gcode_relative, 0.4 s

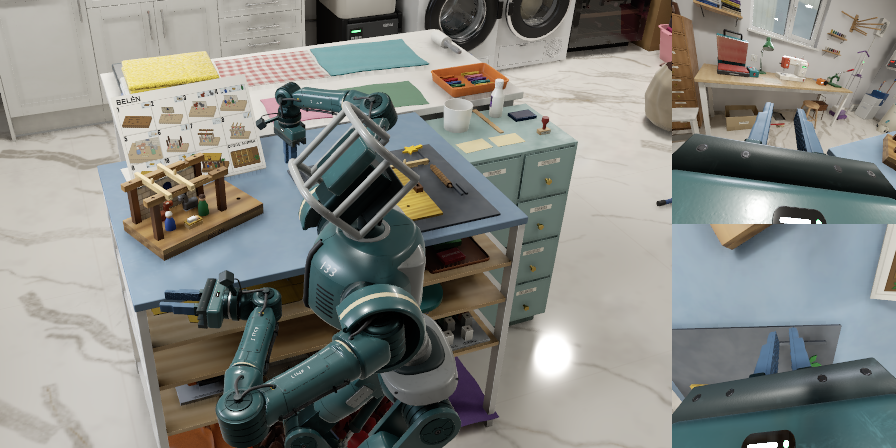R 99 -677 111, 1 0 -100, 36 -93 0, 16. L 455 13 186, 97 -26 0, -26 -97 -1, 30. Base. Camera 357 1332 1225, -16 -82 -55, -98 19 0

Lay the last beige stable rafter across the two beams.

T1 G91 G1 X-35.9 Y-12.1 Z-15.2 A0.3 B0.5 C-10.4 S15.8
